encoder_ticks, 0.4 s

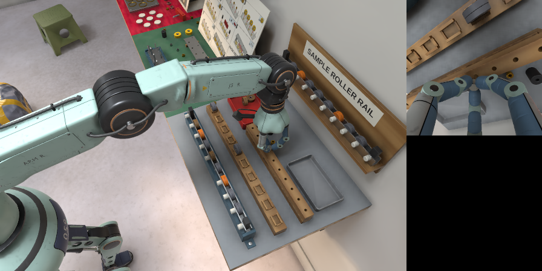R joints 0 66 31 -10 75 -26, 686 -43 77, -1 -16 -99, 88 47 -8, 8, tips 0 -11 147, 9 5 145, -12 8 147. Torso joints 272. Base. Camera 363 -402 778, 19 55 -81, 92 -39 -5
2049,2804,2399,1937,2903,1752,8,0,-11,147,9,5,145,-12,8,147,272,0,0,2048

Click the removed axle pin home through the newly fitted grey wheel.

2049,2781,2388,1938,2937,1747,0,0,-4,143,3,2,142,-3,0,142,272,0,0,2048
